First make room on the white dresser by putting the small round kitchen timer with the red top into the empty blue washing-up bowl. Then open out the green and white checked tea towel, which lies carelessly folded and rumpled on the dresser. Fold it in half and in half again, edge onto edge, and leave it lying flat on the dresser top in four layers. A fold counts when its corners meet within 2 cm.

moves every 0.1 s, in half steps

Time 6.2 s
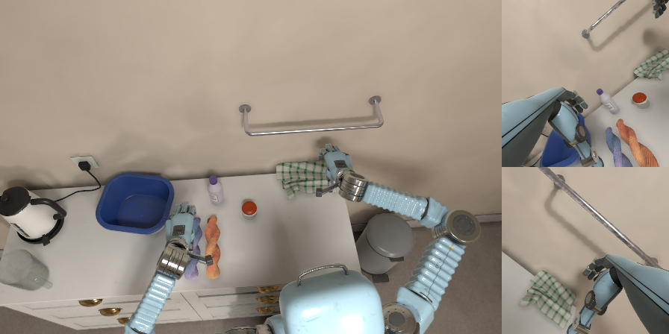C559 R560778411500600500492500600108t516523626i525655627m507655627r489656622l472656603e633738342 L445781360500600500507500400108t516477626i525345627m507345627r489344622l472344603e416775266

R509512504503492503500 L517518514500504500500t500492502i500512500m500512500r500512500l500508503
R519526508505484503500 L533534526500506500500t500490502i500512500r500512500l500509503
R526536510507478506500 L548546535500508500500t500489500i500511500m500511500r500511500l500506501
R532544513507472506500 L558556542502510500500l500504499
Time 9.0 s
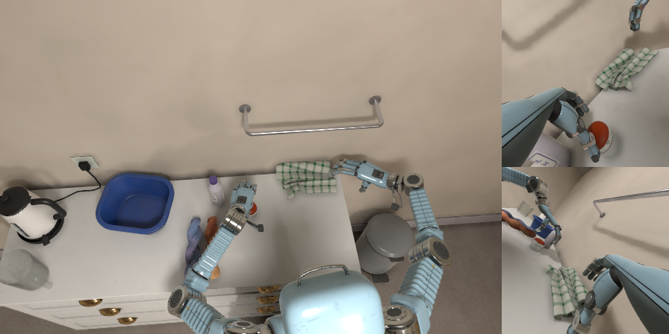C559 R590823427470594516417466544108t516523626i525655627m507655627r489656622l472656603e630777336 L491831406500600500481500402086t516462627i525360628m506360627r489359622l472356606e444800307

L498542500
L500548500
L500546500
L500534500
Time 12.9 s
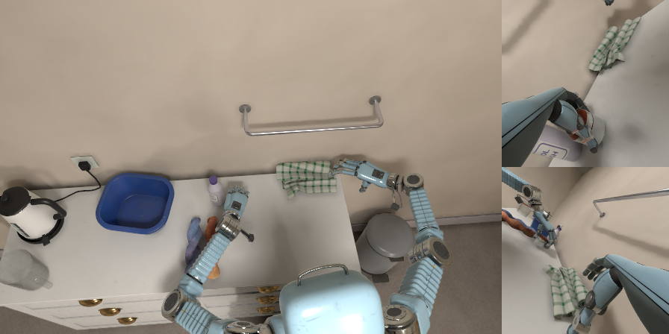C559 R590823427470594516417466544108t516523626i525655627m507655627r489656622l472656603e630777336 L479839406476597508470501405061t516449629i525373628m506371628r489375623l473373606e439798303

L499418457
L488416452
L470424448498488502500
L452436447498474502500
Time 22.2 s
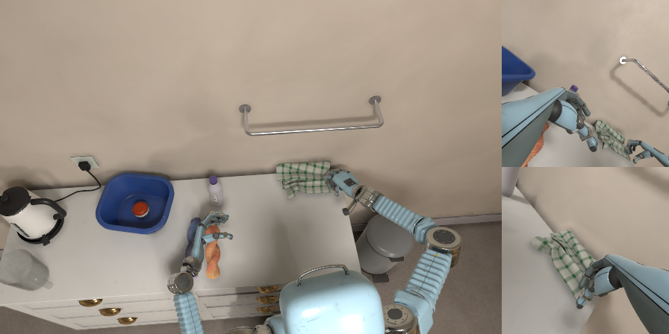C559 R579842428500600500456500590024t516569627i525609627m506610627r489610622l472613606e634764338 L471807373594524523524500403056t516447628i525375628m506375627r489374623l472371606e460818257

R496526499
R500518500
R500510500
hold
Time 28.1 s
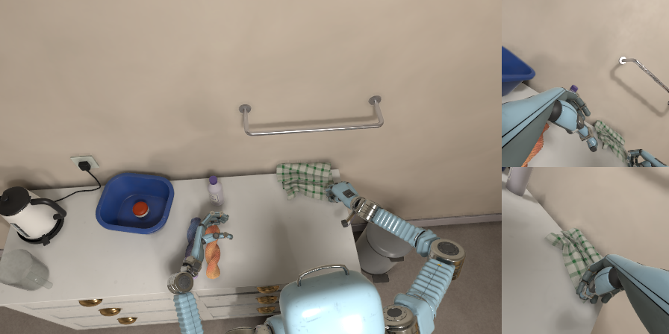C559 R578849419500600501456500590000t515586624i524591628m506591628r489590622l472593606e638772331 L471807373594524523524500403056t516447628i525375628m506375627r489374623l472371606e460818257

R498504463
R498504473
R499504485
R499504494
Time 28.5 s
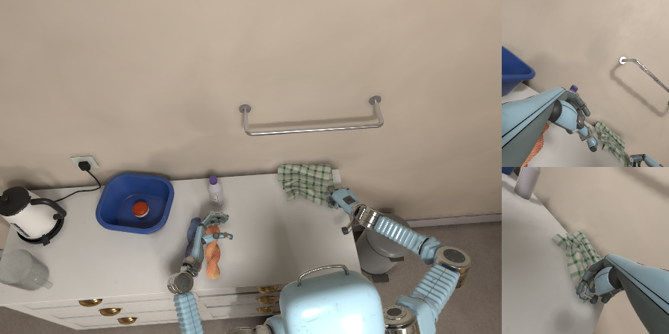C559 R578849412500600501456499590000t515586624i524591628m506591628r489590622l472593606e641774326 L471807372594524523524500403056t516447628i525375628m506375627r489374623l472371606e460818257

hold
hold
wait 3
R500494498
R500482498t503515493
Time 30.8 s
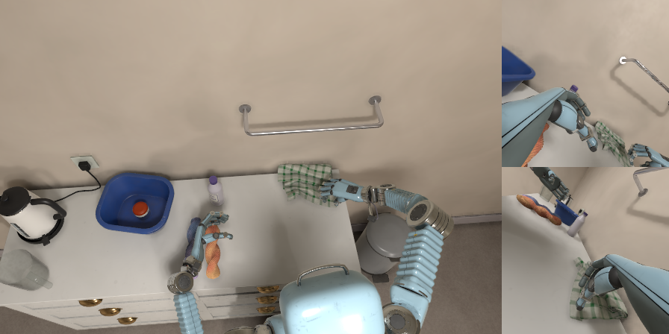C559 R574841414492600503410492543030t516566626i525612628m507612627r489613622l473616606e620744351 L471808373594524523524500403056t516447628i525375628m506375627r489374623l472371606e460818257

R500500498500492500500
hold
hold
hold
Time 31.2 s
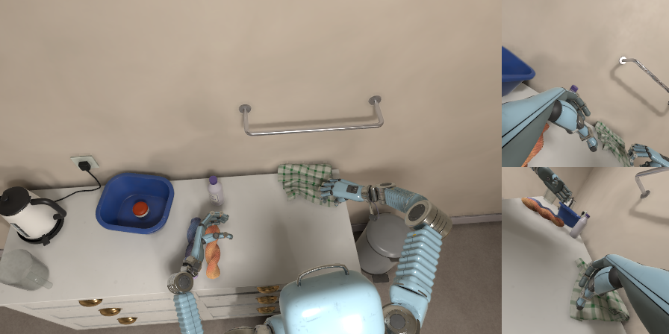C559 R574841414492600503409492540029t516566626i525612628m507612627r489613622l473616606e619745351 L471807373594524523524500403056t516447628i525375628m506375627r489374623l472371606e460818257

R499504506e503510497
R495510511500502498500e498518502
R495520513501502496500e493524503
R497526512501500496500e494532501
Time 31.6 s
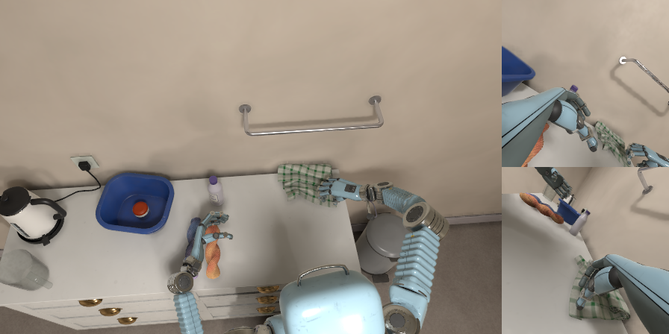C559 R574843416494600503409493541029t516566626i525612628m507612627r489613622l473616606e619749351 L471807373594524523524500403056t516447628i525375628m506375627r489374623l472371606e460818257

R499526506e497530497
R500518502
R500508500
R500502500
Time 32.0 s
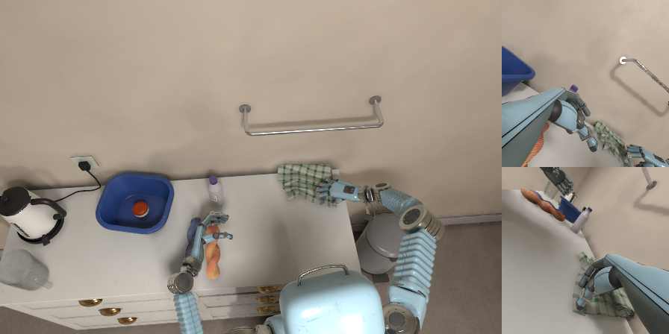C559 R573848417494600503409494541029t516566626i525612628m507612627r489613622l473616606e618753351 L471807373594524523524500403056t516447628i525375628m506375627r489374623l472371606e460818257

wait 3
R500502500
R500504500
hold
hold
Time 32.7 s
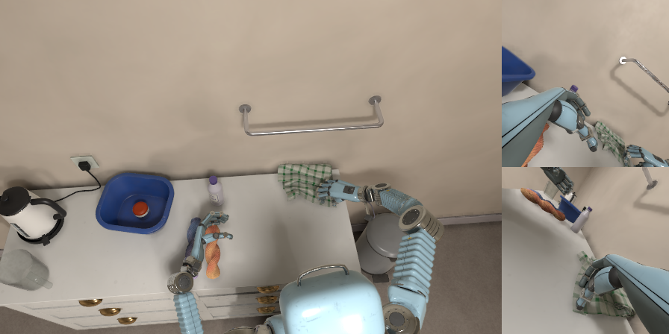C559 R573848417494600503409494541029t516566626i525612628m507612627r489613622l473616606e618754351 L471807373594524523524500403056t516447628i525375628m506375627r489374623l472371606e460818257

R500502498
R500504500t500504502i500495500m500495500r500495500l500496500
R500504500t500505500
Rt500507500i500495500m500495500r500495500l500496500
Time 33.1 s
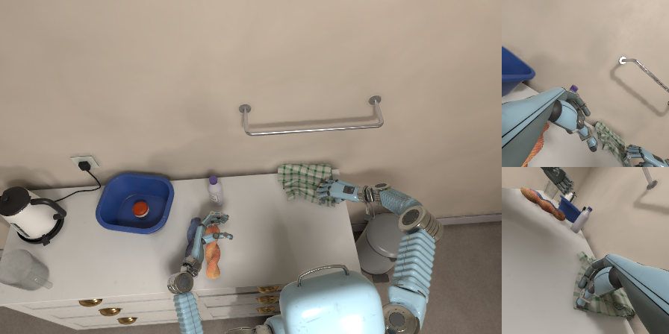C559 R573848417495600503409494541021t516570627i525608628m507608628r489609623l473613606e618754351 L471807372594524523524500403056t516447628i525375628m506375627r489374623l472371606e460818257

R500506498t500504499i500494500m500495500r500495500l500495500
Ri500494500m500495500r500495500
Ri500494500m500495500r500495500l500495500
Ri500494500m500495500r500495500l500495500
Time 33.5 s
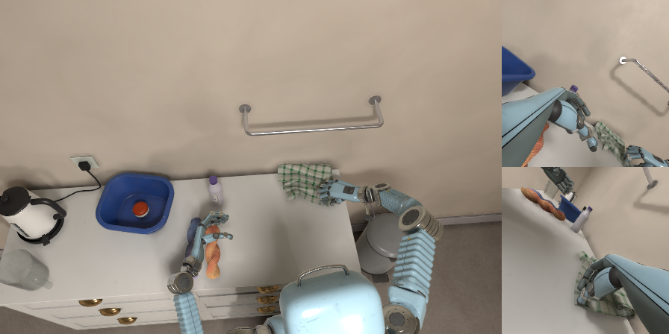C559 R573848417495600503409494541011t516574627i525601628m507602627r489603623l473607606e618754351 L471807372594524523524500403056t516447628i525375628m506375627r489374623l472371606e460818257

Rt500504500i500494500m500495500r500495500l500495500
R500506500t500506499i500494500m500495500r500495500l500495500
Rt500505500i500494500m500495500r500495500l500495500
R500506498t500501500i500494500m500495500r500495500l500495500
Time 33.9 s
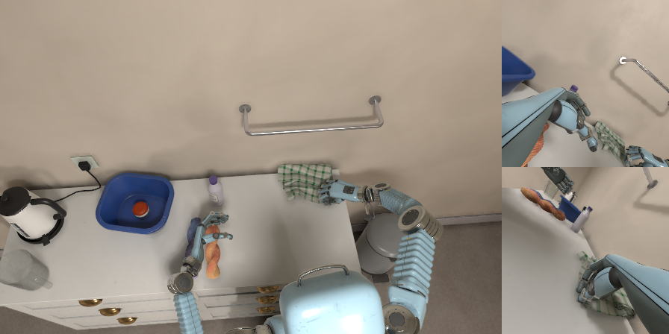C559 R573848417495600503409494541000t516579626i525593628m507596627r489596623l473601606e617755351 L471807372594524523524500403056t516447628i525375628m506375627r489374623l472371606e460818257

R500504498t500505499i500495500m500494500r500495500l500495500
Rt501506498m500494500r500495500l500495500
Rr500496500l500495500
R500506498
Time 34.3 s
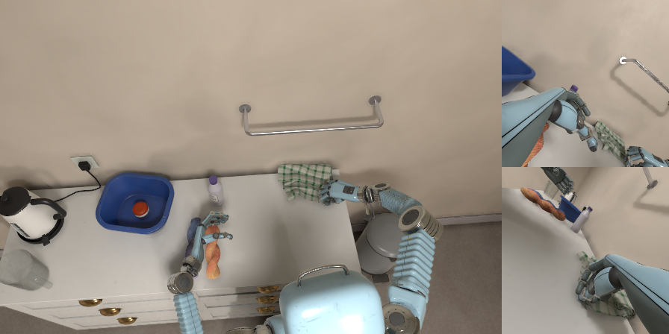C559 R573848417494600503409494541000t516582626i526590628m507591628r489591623l472594607e618755351 L471807372594524523524500403056t516447628i525375628m506375627r489374623l472371606e460818257

hold
Rt501500500
Rt501504499i498496499m499497499
Rt501511496i497492497m499495498
Rt502516493i497490495m499494497
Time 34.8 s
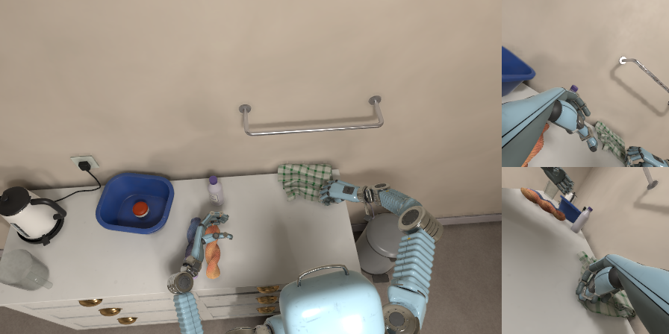C559 R573849417494600503409494541000t515583625i525589627m506590627r489590622l472593607e617755351 L471807372594524523524500403056t516447628i525375628m506375627r489374623l472371606e460818257

R502506498t502516493i497490496
Rt502517492
R502506498
hold
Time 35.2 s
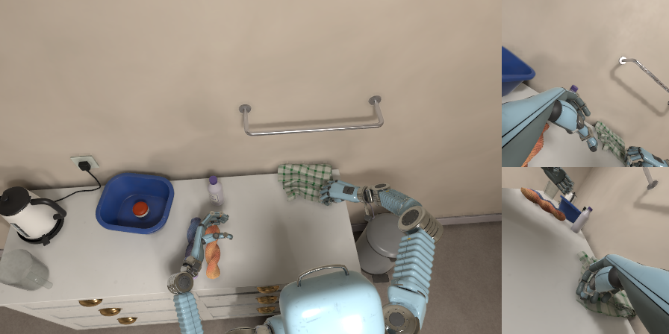C559 R573849417494600503409494541000t515586623i525589627m506590627r489590622l472593607e617755351 L471807372594524523524500403056t516447628i525375628m506375627r489374623l472371606e460818257

hold
Rt501493503i501500500m500499500
Rt501488503
Rt501489503
hold
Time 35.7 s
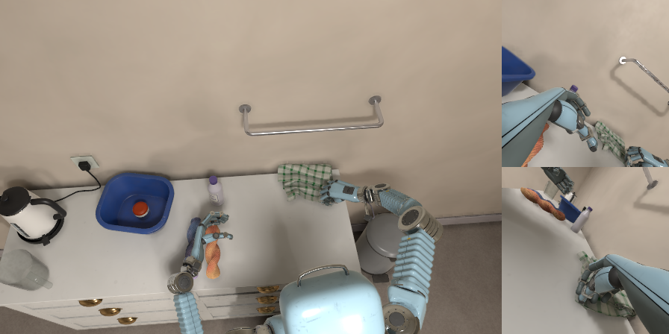C559 R573849417494600503409493541000t516577626i525589627m506589627r489590622l472593607e617755351 L471807372594524523524500403056t516447628i525375628m506375627r489374623l472371606e460818257

hold
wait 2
R500498498498500498500t500499501i499497500
R500486500t501505499i498494498m500498499
R496466501497500495500t501512497i497491496m500496498e511466498
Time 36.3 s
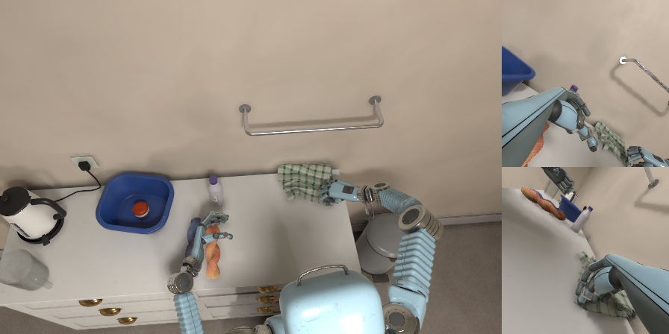C559 R573848417495600502409495541000t516576626i525588627m506589627r489590622l472593607e618753351 L471807373594524523524500403056t516447628i525375628m506375627r489374623l472371606e460818257

R494452501495500493500
R494458501497500493500i497494497
R496474501497500495500t501495500i500503501m500502501
R498488502i500507501m500506501r500504500l500503500
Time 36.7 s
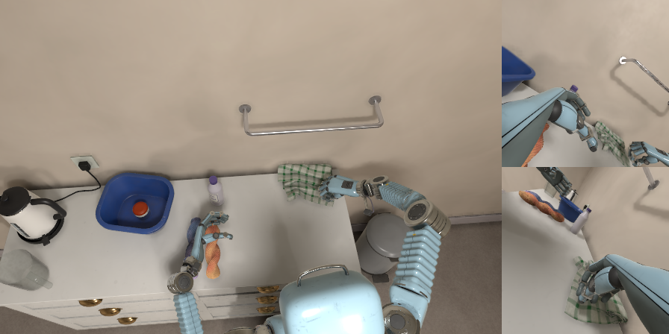C559 R572839417500600500409500541000t516578626i524587626m506588626r489590622l472593607e618744352 L471807373594524523524500403056t516447628i525375628m506375627r489374623l472371606e460818257

R500496498t501496500
hold
Rm500501500
hold
Rt500503501i500499500
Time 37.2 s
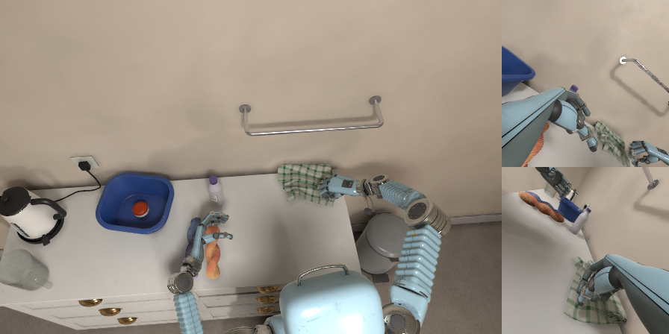C559 R572839417500600499409500541003t516574626i525593627m506594627r489594623l472596606e618744352 L471807373594524523524500403056t516447628i525375628m506375627r489374623l472371606e460818257

Rt500498502i501504502m500498499
Rt500488504i501521506m499491494r500493496l501498499
Rt500470504i499536506m499481476r500484483l504485492
Rt500457500i493550499m500482466r501473469l507472478
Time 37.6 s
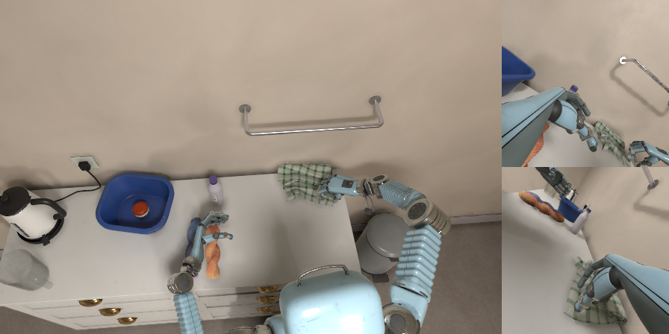C559 R572839417500600499409500541027t517556631i525621634m505578611r488581611l475586602e618744352 L471807373594524523524500403056t516447628i525375628m506375627r489374623l472371606e460818257

Rt500465498i491541495m501486469r502477457l506470467
Rt500477497i494525494m502494479l503481468
Rt500488497i496510496m501497489l502492483
Rt499491498r500500495l501498494
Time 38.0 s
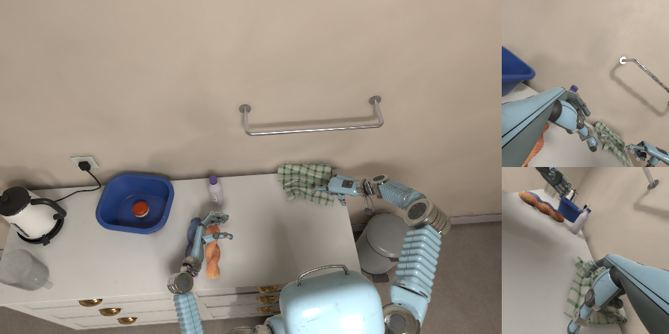C559 R572839417500600499409500541070t516525627i517655628m507569583r491563574l479561567e618744352 L471807373594524523524500403056t516447628i525375628m506375627r489374623l472371606e460818257

Rr500500498l501500497
Rt500497499r500500498l501500497
Rt500510501i500489500l501499496
Rt500522501i500487500
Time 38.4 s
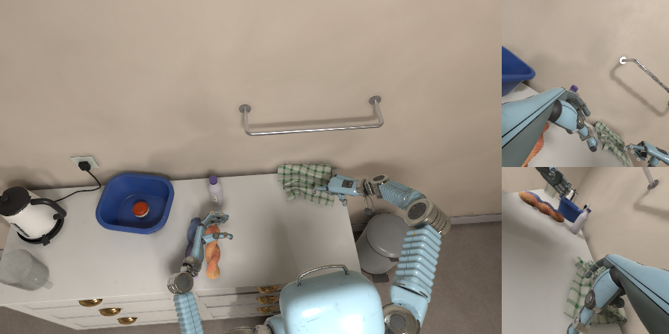C559 R572839417500600499409500541071t516523627i516652627m507569582r491563572l479561565e618744352 L471807373594524523524500403056t516447628i525375628m506375627r489374623l472371606e460818257

Rt500516500i500488500
Rt500510500i500488500
Rt500504500i500487500
Ri500488500
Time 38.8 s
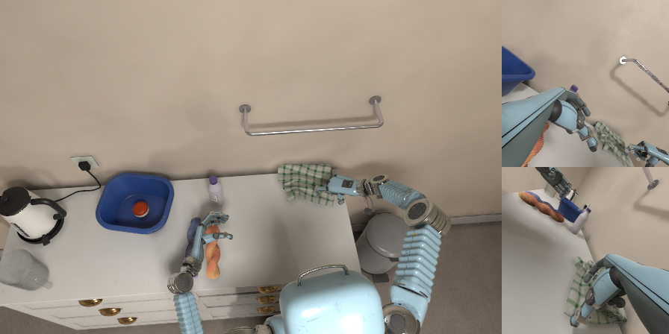C559 R572839417500600499409500541045t516540629i516634627m507569582r491563571l480560563e618744352 L471807373594524523524500403056t516447628i525375628m506375627r489374623l472371606e460818257

Ri500488500
Rt500504498i500488500
Rt500507500i500488500
Rt500512500i500489500
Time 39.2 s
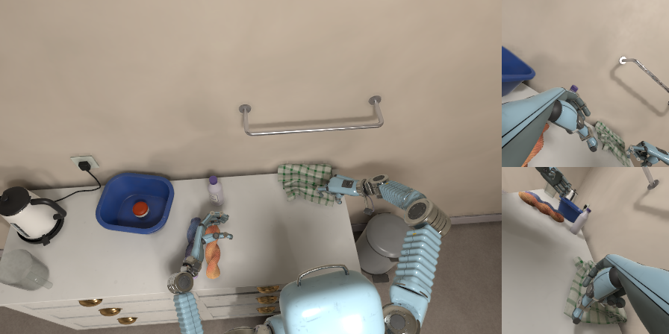C559 R572839417500600499409500541031t516546628i516617627m507570582r491563571l480560563e618744352 L471807373594524523524500403056t516447628i525375628m506375627r489374623l472371606e460818257

Rt500512500i500495500
Rt500512499i500497500
Rt500512499
Rt499500500i500498500m500499499
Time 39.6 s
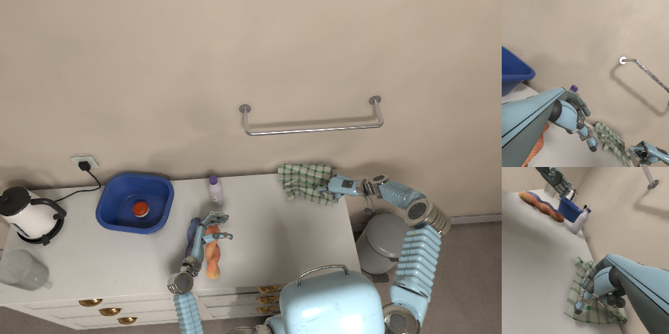C559 R572839417500600499409500541015t517560627i516613627m507570582r491563571l480560563e618744352 L471807373594524523524500403056t516447628i525375628m506375627r489374623l472371606e460818257

Rt499500500i500496500m500498497r500500498l501500498
Rt499505499i500499500m500499500r499500500l501500500
Rt499505499i500501500
Rt499505499
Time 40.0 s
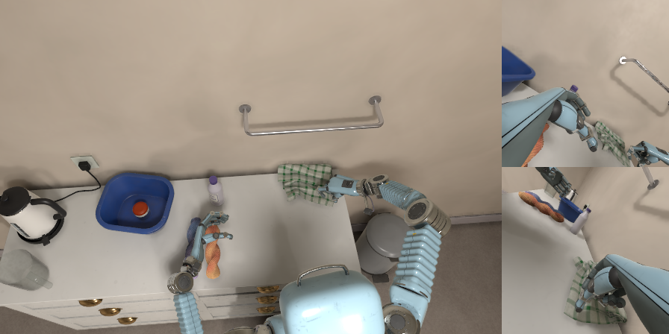C559 R572839417500600499409500541012t517562627i516612627m507570582r490562571l479560563e618744352 L471807373594524523524500403056t516447628i525375628m506375627r489374623l472371606e460818257

Rt499500500i500499500m500499500r500501500
Rt499501500i500497500m501498497r500501497l501500497
Ri500499500m500499500r500501500l501500500
Rt499503500i500498500m501499497r500500498l501500498
Ri500502500m500499500r500500502l501500501
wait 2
R495508503502496500500t499501499
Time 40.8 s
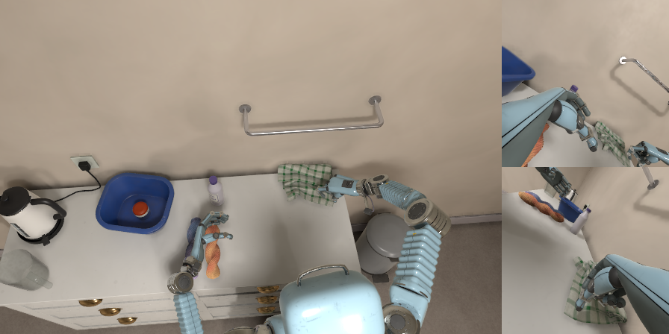C559 R572839417500600499409500541010t517564627i516612627m507569582r491563571l480560563e618744352 L471807373594524523524500403056t516447628i525375628m506375627r489374623l472371606e460818257

R490518508502494500500
R488528510500492500500
R488534508500492500500
R493532503
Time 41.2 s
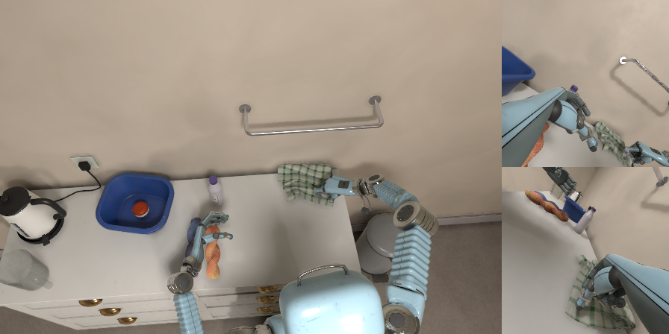C559 R569845419500600500406500535009t517565627i516612627m507569581r491563572l480561563e613751353 L471807373594524523524500403056t516447628i525375628m506375627r489374623l472371606e460818257

R498524500
R500512500
hold
hold
hold
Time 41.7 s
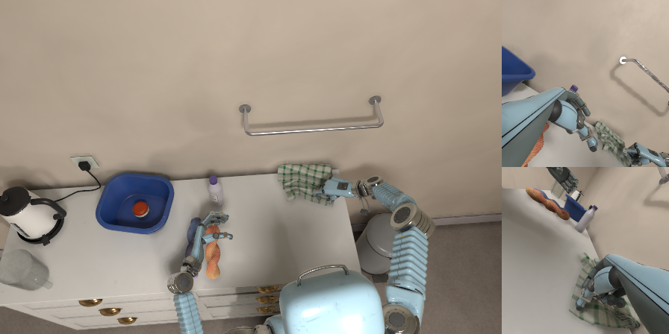C559 R569848419500600500407500536009t517565627i516612627m507569581r491563572l480561563e612755353 L471807373594524523524500403056t516447628i525375628m506375627r489374623l472371606e460818257

R502500500
R502502500
hold
R500502498
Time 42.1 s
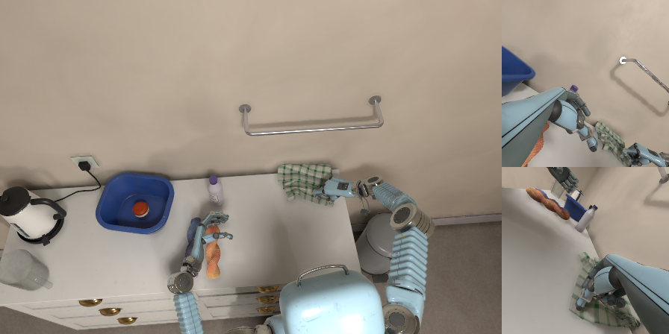C559 R570848419500600500407500536009t517565627i516612627m507569581r491563572l480561563e612755353 L471807373594524523524500403056t516447628i525375628m506375627r489374623l472371606e460818257

hold
R500502500
R500502500t499503501i500495500
R500504500t499505500
Rt499505501i500495500
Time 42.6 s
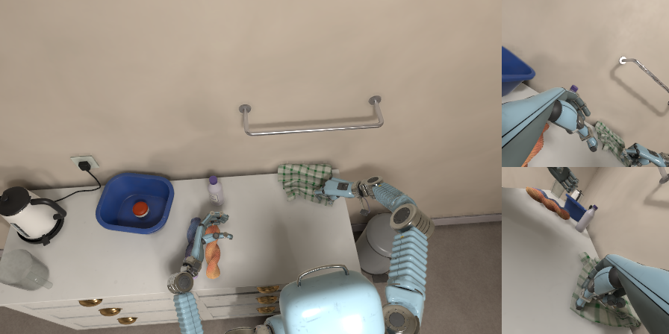C559 R570848419500600500407500536007t517566627i516610627m507569581r491563572l480561563e612756353 L471807372594524523524500403056t516447628i525375628m506375627r489374623l472371606e460818257

Rt499507499i500495500
Ri500495500
R500506498i500495500
hold
Ri501495500
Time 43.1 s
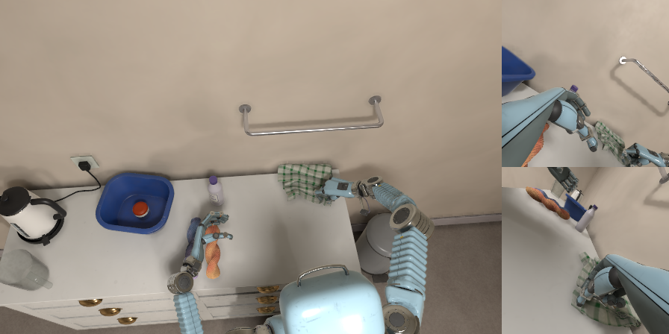C559 R569848419500600500407500536000t517573627i517605627m507568582r491563572l480561563e612756353 L471807372594524523524500403056t516447628i525375628m506375627r489374623l472371606e460818257

R500506498
Rt499501501i500497500
Rt499506500i501490498m501500497r500500497l500500497
Rt500513496i503483495m501499496r500500496l501500496
Rt500517492i504477493m501499496
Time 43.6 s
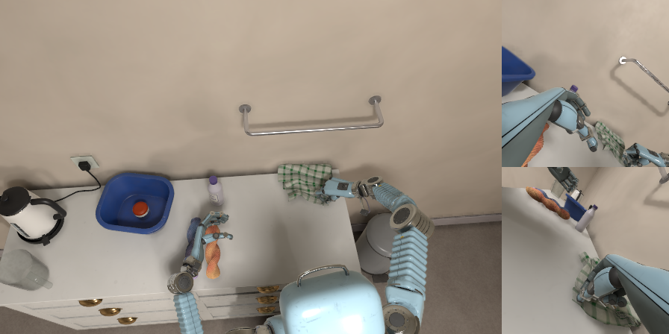C559 R570849419500600500407500536000t519580626i518597625m507567582r491563568l479561560e612756353 L471807372594524523524500403056t516447628i525375628m506375627r489374623l472371606e460818257

Rt499516493i503481495r500500496l501500496
Rm501499496r499500496
Rm501499496r499500496l501500497
Rr499500496l501500497
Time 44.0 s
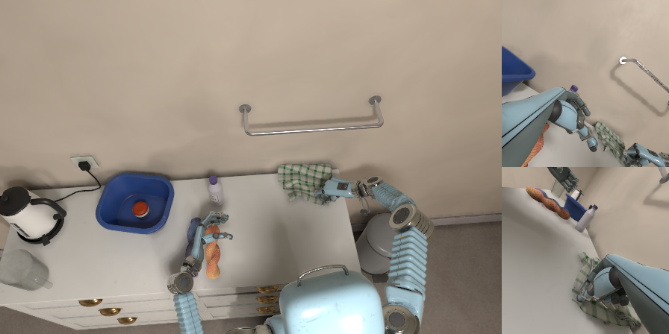C559 R569849419500600500407500536000t518579626i518596626m507566582r491562564l479561556e612756353 L471807372594524523524500403056t516447628i525375628m506375627r489374623l472371606e460818257

R500504498i503482495r500500496l500500497
Rr500500496l500500497
Rl500501497
Rr499501498
Rr499502498l500501498
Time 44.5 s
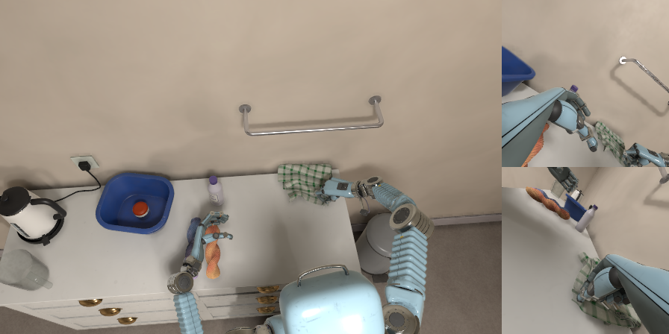C559 R569849419500600500407500536000t518579626i518596626m507566582r490563559l478562552e612756353 L471807372594524523524500403056t516447628i525375628m506375627r489374623l472371606e460818257

hold
Rr500502499
hold
hold
R500506498
hold
hold
Ri503482495
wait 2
R501502496500504500500t499517493
R501496494500508500500
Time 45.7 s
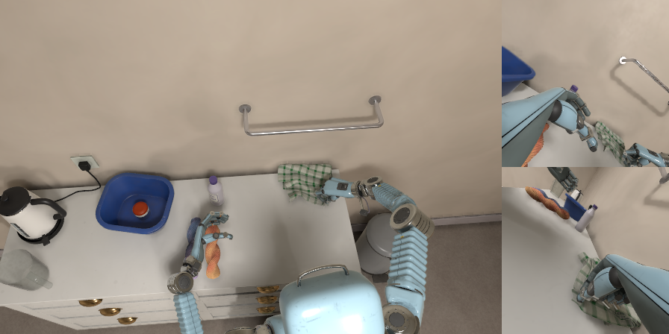C559 R569848419500600500407500537000t518579626i518596626m507566582r491564558l478562551e613755353 L471807373594524523524500403056t516447628i525375628m506375627r489374623l472371606e460818257

R502486492500516500500m501499496
R498474489500524500500i503482494
R497464487500530500500m500499496
R498462483500532502500
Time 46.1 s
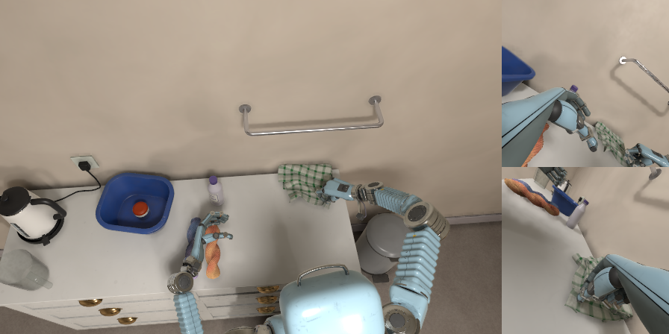C559 R569844417500600500415500552000t518579627i518595626m507566581r491564558l478562551e621746350 L471807373594524523524500403056t516447628i525375628m506375627r489374623l472371606e460818257

R496460481500532502500
R495460476500534500500m501499496
R490456469498534500500
R489452465498532500500
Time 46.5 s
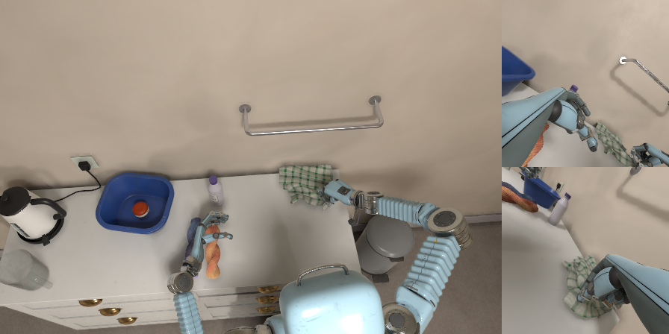C559 R568835411500600500431500572000t518579627i518595626m507566581r491564558l478562551e633742342 L471807373594524523524500403056t516447628i525375628m506375627r489374623l472371606e460818257

R490450463500532500500
R490452463500534500500
R490452463500534500500
R487452464500532500500
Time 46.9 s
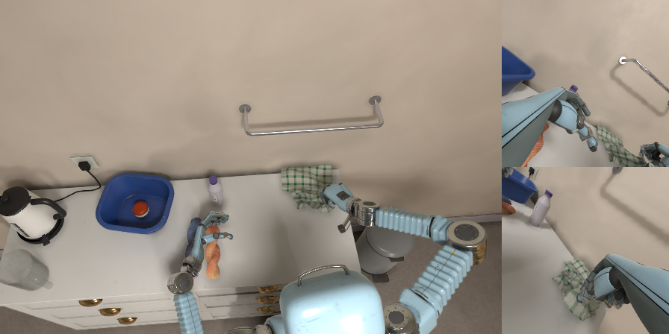C559 R565824403500600500452500588000t518579627i518595626m507566581r491564558l478562551e641744334 L471807373594524523524500403056t516447628i525375628m506375627r489374623l472371606e460818257

R489456467500530500500
R490464471500526500500
R493474478500520500500
R495484487500512500500
